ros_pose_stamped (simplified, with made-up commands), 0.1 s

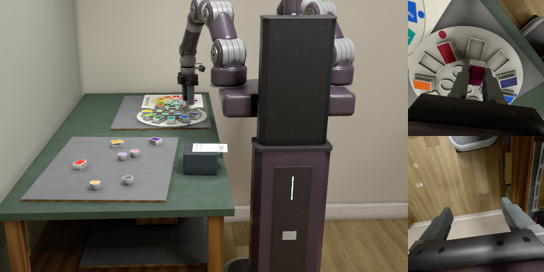R 412 -35 77, 0 0 -100, 0 100 0, 94. L 505 327 79, 0 0 -100, -84 -54 0, 28. Base. Camera -1643 347 637, 95 -4 -32, -4 -100 0
right_pose: {position: {x: 0.4122, y: -0.0354, z: 0.0770}, orientation: {x: 0.000, y: -1.000, z: 0.001, w: 0.001}}
right_gripper: {position: 0.0940}
left_pose: {position: {x: 0.5049, y: 0.3272, z: 0.0786}, orientation: {x: -0.876, y: 0.482, z: 0.001, w: 0.002}}
left_gripper: {position: 0.0284}
base: {forward: 0.0000, left: 0.0000, turn_left: 0.000}

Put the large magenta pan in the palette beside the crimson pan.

right_pose: {position: {x: 0.4121, y: -0.0354, z: 0.0770}, orientation: {x: 0.000, y: -1.000, z: 0.001, w: 0.001}}
left_pose: {position: {x: 0.5240, y: 0.3090, z: 0.0688}, orientation: {x: -0.868, y: 0.496, z: -0.004, w: 0.003}}
left_gripper: {position: 0.0235}
base: {forward: -0.0001, left: -0.0001, turn_left: 0.000}
